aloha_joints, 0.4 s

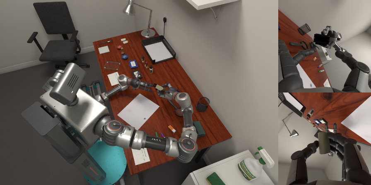R joints 69 66 -86 96 -33 41 -34, 590 -226 187, 27 86 -44, -79 -6 -61, 25, tips 0 -23 144, 23 16 146, 0 20 146, -23 19 146. L joints 20 -3 -23 83 -84 53 -112, 562 -121 176, 21 -97 14, -54 0 84, 55, tips 0 38 134, 23 -102 130, 0 -36 136, -23 -100 132. Torso joints 604. Base. Camera -122 -633 1203, 46 41 -79, 62 -79 -5
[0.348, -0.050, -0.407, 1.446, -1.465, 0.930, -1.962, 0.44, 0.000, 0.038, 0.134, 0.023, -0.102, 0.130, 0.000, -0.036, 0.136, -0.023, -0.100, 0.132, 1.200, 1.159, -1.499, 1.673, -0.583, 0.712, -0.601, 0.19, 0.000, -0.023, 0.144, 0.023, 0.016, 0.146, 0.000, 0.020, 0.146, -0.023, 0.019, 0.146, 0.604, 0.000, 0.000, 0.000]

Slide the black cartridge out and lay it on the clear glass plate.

[0.349, -0.050, -0.404, 1.448, -1.467, 0.932, -1.960, 0.45, 0.000, 0.038, 0.134, 0.023, -0.102, 0.130, 0.000, -0.036, 0.136, -0.023, -0.102, 0.129, 1.196, 1.158, -1.493, 1.674, -0.587, 0.713, -0.596, 0.08, 0.000, 0.003, 0.133, 0.023, 0.002, 0.140, 0.000, 0.001, 0.138, -0.023, 0.001, 0.139, 0.640, 0.000, 0.000, -0.001]
